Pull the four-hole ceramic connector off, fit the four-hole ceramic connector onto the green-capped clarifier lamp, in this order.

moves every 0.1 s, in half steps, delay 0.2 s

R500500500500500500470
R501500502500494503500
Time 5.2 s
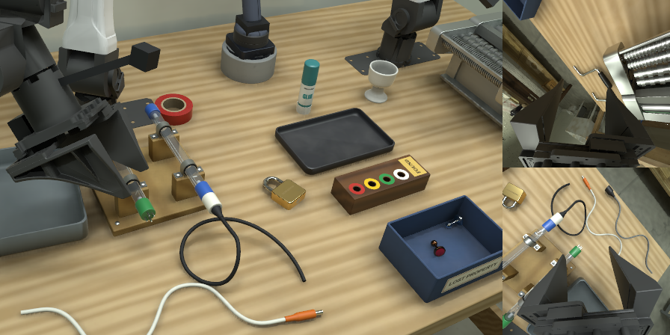C541 R481622376548582468490469405075 L624612439520590460536531588075

R505498504499486508500
R508494504497474517500
R514490505494464522500
R519488509491454529500
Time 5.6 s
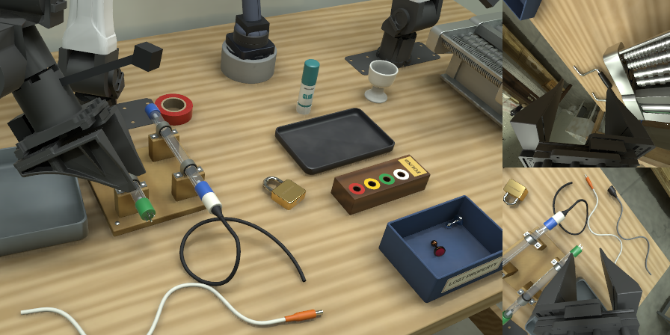C541 R481622377547583471497469405045 L624612439520590460536531588075

R522490513489444536500
R526490515487438540500
R529492516487436540500
R531492519488436541500
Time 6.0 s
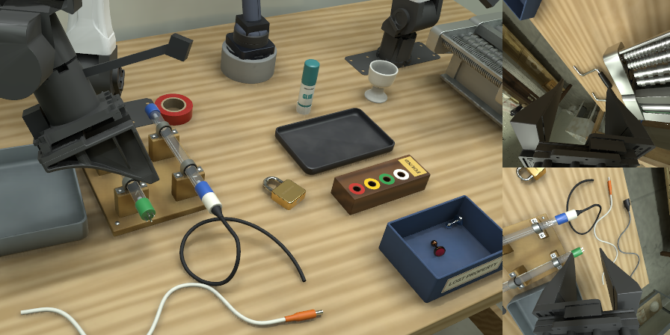C541 R485620379538590479534465413045 L624612439520590460536531588075

R531494519488434541500
R530498517487436540500
R532502516488436541500
R532502516487436542500
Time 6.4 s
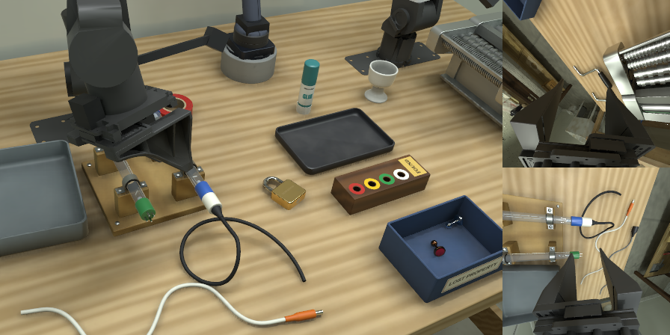C541 R492618383522596483575473440045 L624612439520590460536531588075

R531504515485436541500
R527506513487434540500
R526508508488434541500
R526510505487434542500
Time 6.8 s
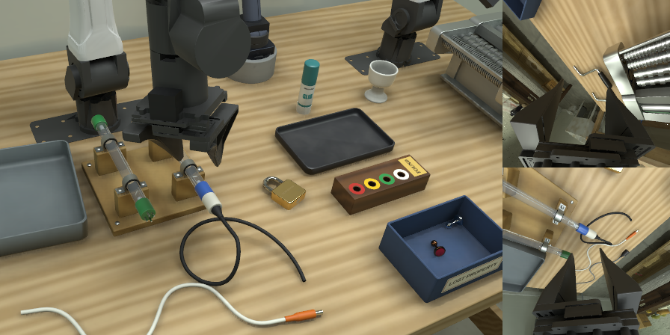C541 R498619386504598479598491480045 L624612439520590460536531588075

R526514501484436539500
R518516501487442537500
R512518499489450533500
R510518497492460526500
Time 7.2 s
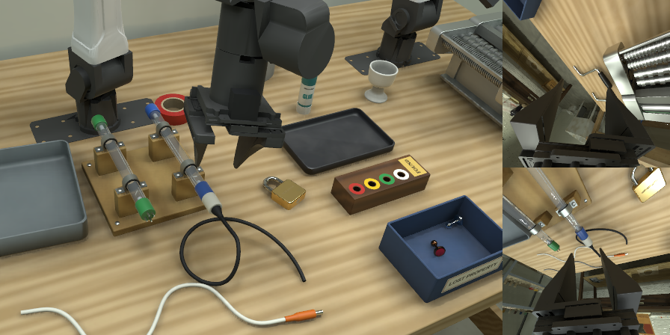C541 R502622387490595469596518523045 L624612439520590460536531588075

R509518496491470519500
R503518498495482514500
hold
hold
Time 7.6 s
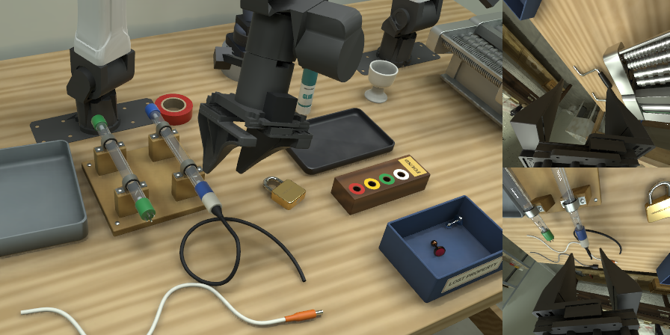C541 R504624387485591461584533543045 L624612439520590460536531588075

hold
R494518492
R488528484500500507500
R487540480
R487544475499500506500
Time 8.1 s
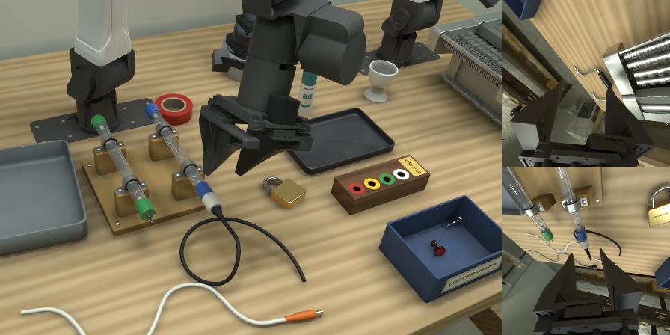C541 R504625387484590460583534544045 L624612439520590460536531588075

R486542478499500506500
R487540480498498507500
R490536483
R490532487
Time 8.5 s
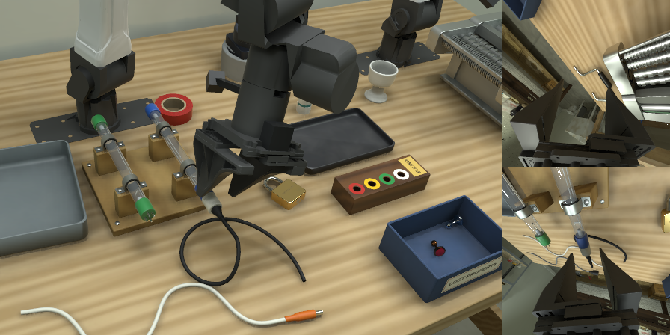C541 R502632383482590461582536544045 L624612439520590460536531588075

R493526490501500502500
R495522494503500500500
hold
hold
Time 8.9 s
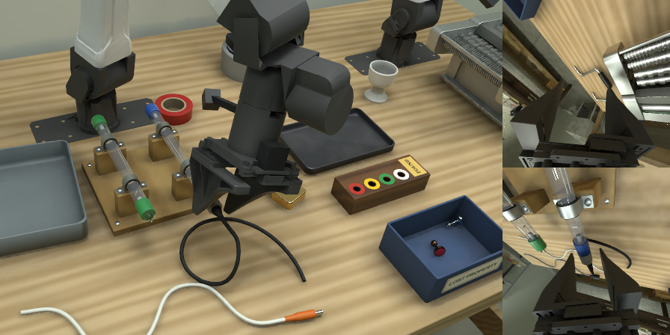C541 R501636381481590460581537545045 L624612439520590460536531588075

hold
R497512500504500502460
R498512501504500502460
R498510501503498500460
R500506500502498499480
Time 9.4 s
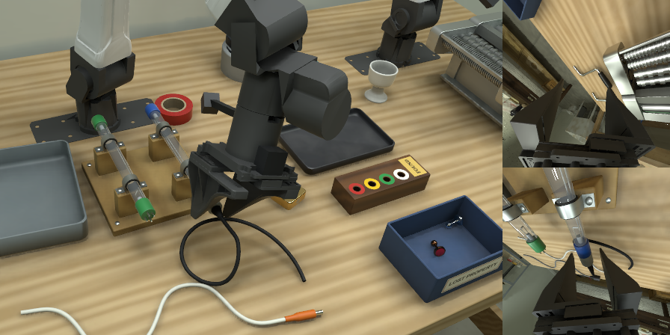C541 R501637381481590460582537545043 L624612439520590460536531588075

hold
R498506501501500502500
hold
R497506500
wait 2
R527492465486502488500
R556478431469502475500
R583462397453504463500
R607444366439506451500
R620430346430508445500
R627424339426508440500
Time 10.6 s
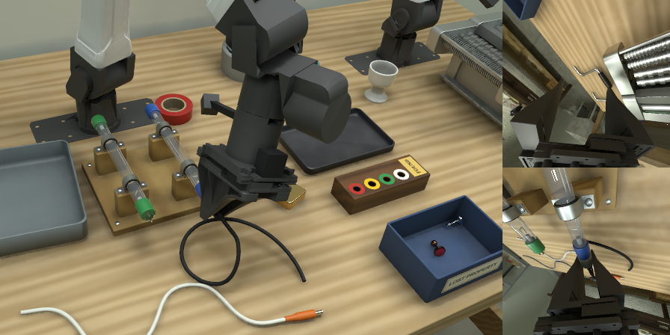C541 R501638380481590460582537544017 L624612439520590460536531588075

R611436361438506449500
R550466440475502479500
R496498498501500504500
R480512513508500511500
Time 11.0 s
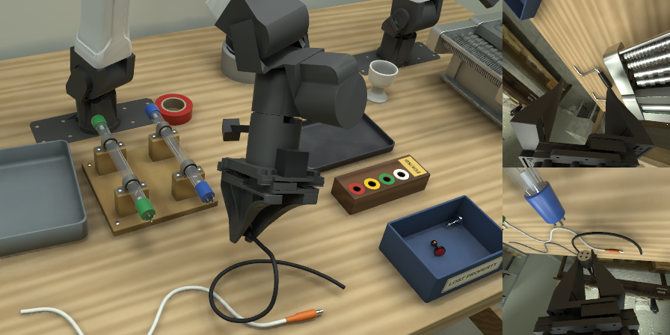C541 R513633367496582442589529536018 L624612439520590460536531588075

R484510512507500510500
hold
hold
hold
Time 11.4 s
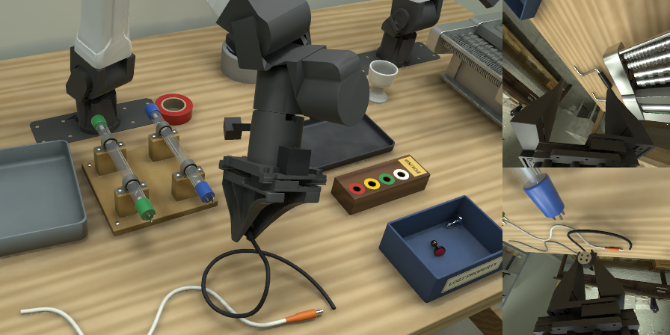C541 R511633368494583445588531537018 L624612439520590460536531588075

hold
R488498497506498491500
R477492492509498478500
R464486492514496462500
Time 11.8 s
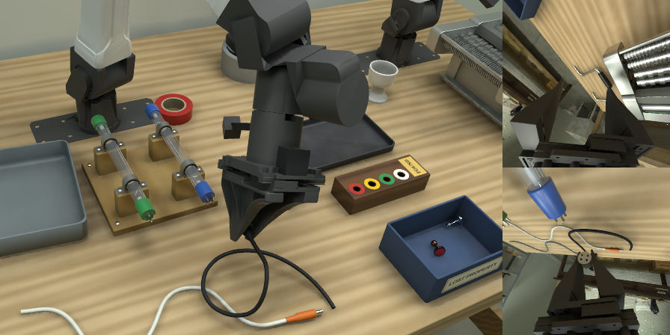C541 R511633368494583445587531537017 L624612439520590460536531588075

R460482493517496453500
R460482493520496446500
R465488493520494446500
R469500498524494448500
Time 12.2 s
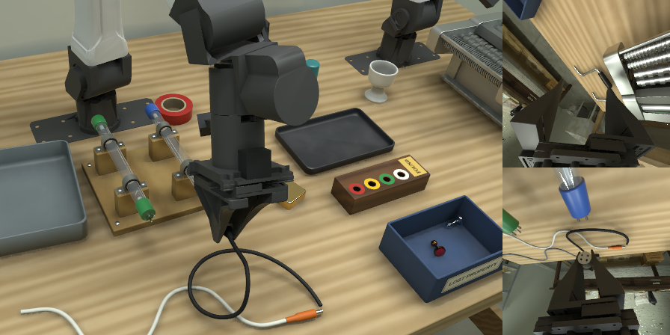C541 R505633367512588454591509540017 L624612439519590460536531588075

R471510501525494449500
R472512503524496448500
R476516505524496448500
R482518509522496452500
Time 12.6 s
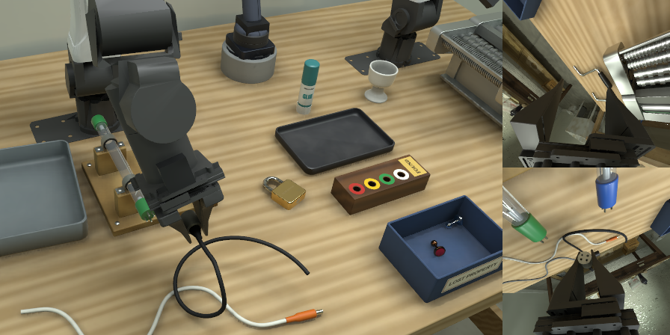C541 R498632367543585470587471541017 L624612439520590460536531588075

R484518509519496456500
R487518510517498465500
R488520511513498473500
R491524514508498484500
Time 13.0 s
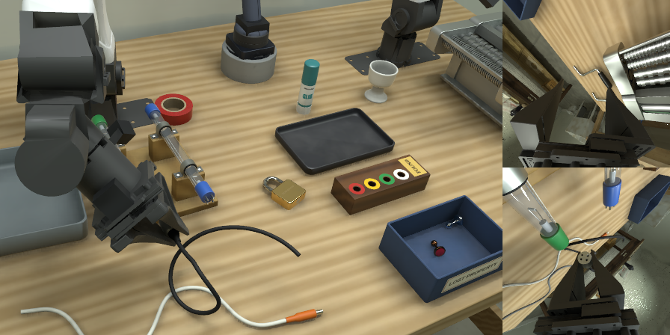C541 R494634367569570482571439536017 L624612439520590460536531588075

R492526516
R494520512
hold
hold
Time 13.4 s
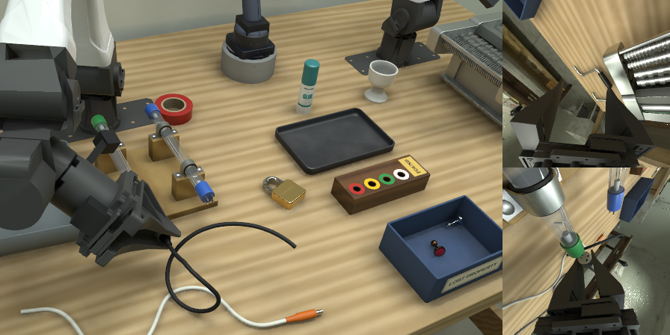C541 R492637369577563486563430533017 L624612439520590460536531588075

hold
hold
hold
hold
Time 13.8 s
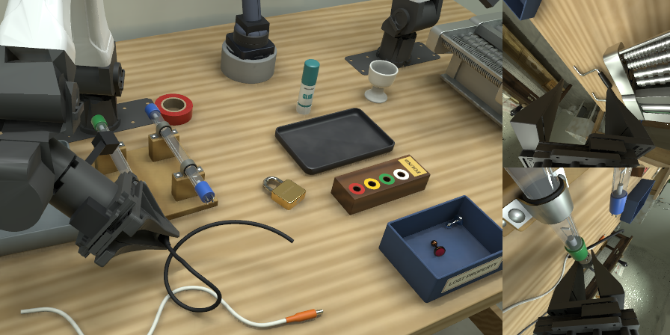C541 R492638370577563486563430533017 L624612439520590460536531588075

hold
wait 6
R496504508
R492498513
R491498514
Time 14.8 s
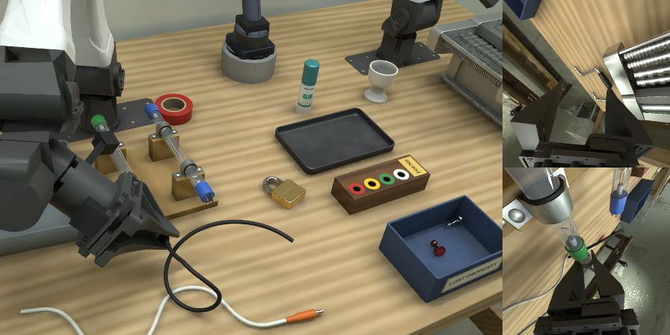C541 R492638370577563486563430533017 L624612439520590460536531588075

R494498515
R495496514
hold
R497494510
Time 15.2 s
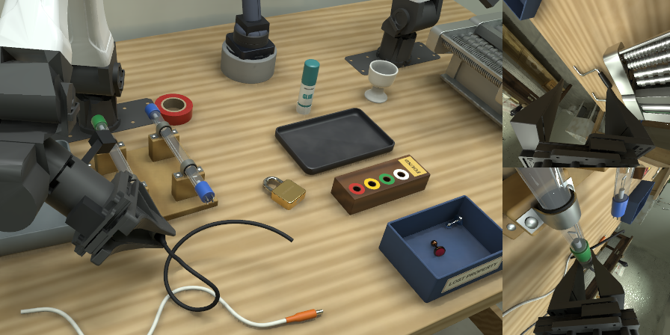C541 R491638371577563486563430533017 L624612439520590460536531588075

R497496512
R496498518504500499500
R498498524507500500500
R497500522
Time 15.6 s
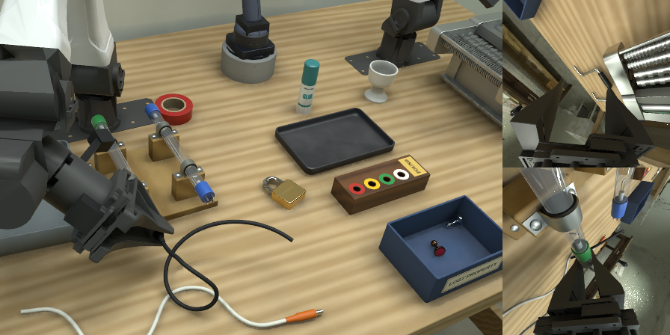C541 R490638371577563486563430533017 L624612439520590460536531588075

R497502522507500500500
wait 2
R496508545522500503500
R494512569536502505500
R490516597552502506500
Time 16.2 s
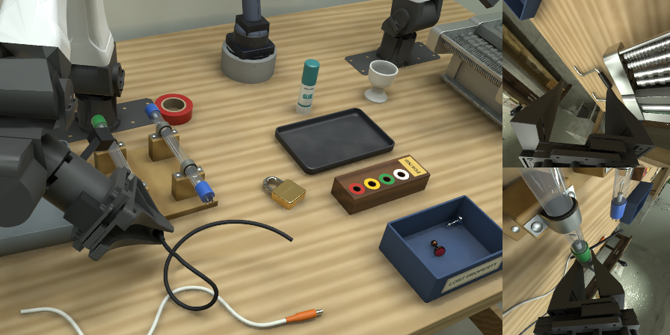C541 R490638372577562486563430533017 L624612439520590460536531588075

R486516630566502508500
R487516657579500509500
R484514676590500511500
R484514686596500511500
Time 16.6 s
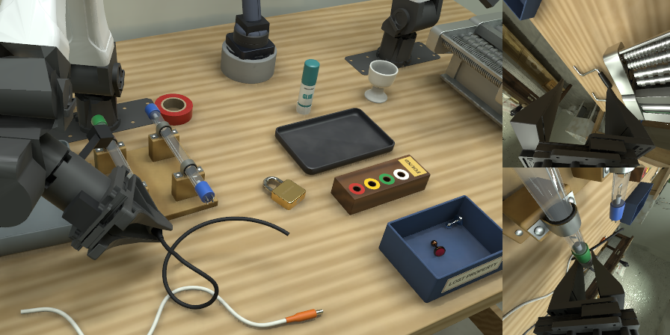C541 R490638373577563488563429530017 L624612439520590460536531588075

R485510685594500513500
R485510685
R485510678590500511500
R487514637569500509500
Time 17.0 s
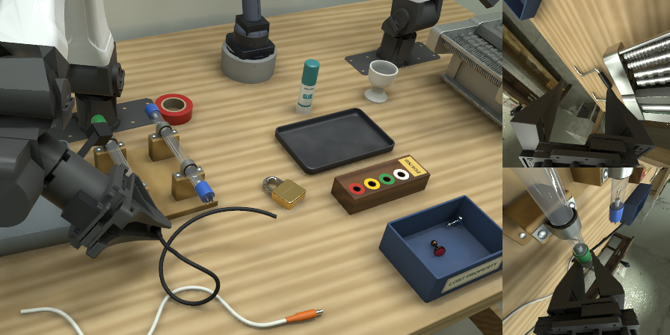C541 R489638375577563489563428528017 L624612439520590460536531588075

R492514590545500507500
R497510542521500505500
R500502500498500501500
R499496476484500499500
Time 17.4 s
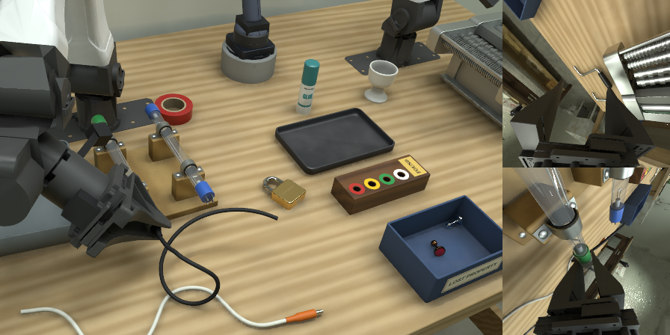C541 R489638373577563487563429532017 L624612439520590460536531588075

R503490463479500498500
R506488461476500498500
R503488463479500498500
R501494477487500500500
R500498493496500501500
R502498496497500500500
hold
hold
R499498496497500500528
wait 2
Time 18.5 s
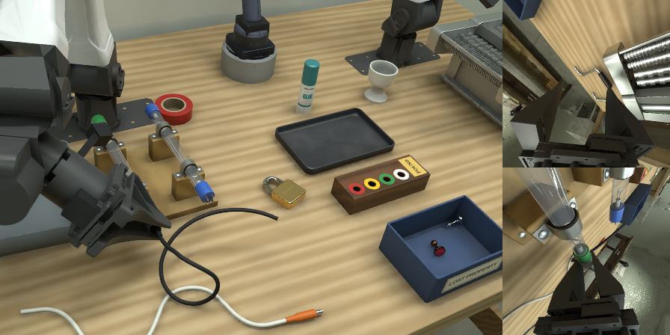C541 R489638374577563487563429532017 L624612439520590460536531588075

hold
R496494498
R486486501
R472472503497500502500
R461454501494500505500
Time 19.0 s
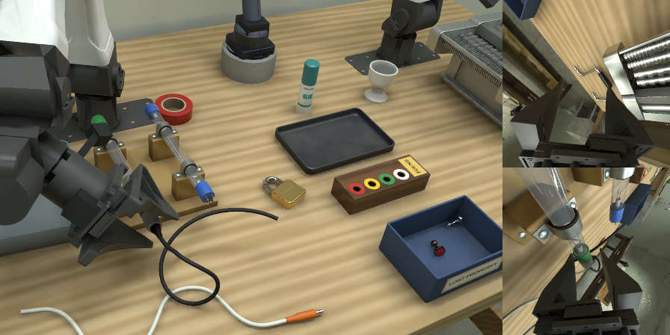C541 R489638373577563487563429532045 L624612439520590460536531588075

R453432500490500507530
R447418502488500511500
R451416504490500513500
R464430505492500513500
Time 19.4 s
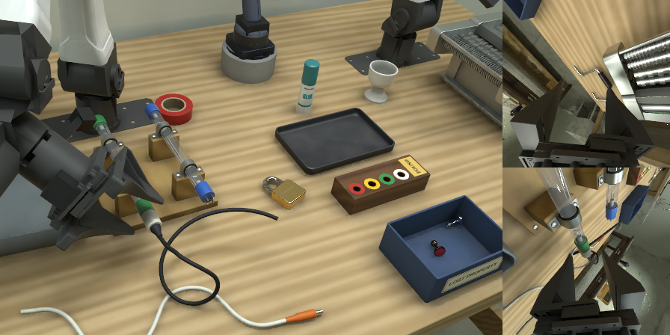C541 R483632375575564487565431532061 L624612439520590460536531588075

R478450504494500509500
R487472502495500506500
hold
hold
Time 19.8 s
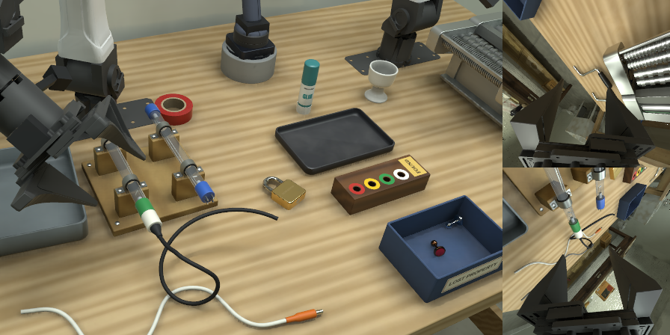C541 R476619375571569484569437535075 L624612439519590460536531588075

hold
hold
hold
hold
